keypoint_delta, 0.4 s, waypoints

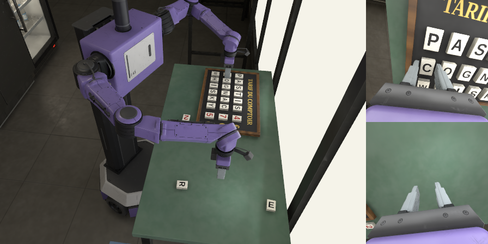R 154 1003 711, 0 100 0, -16 0 -99, 41. L 249 1043 1384, 1 100 0, -15 0 -99, 42. Base. Camera 1896, 0 72 70, 100 -1 0

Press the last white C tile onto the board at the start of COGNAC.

R499500500502501499502501499 L501489500498500505497500496 B500500500
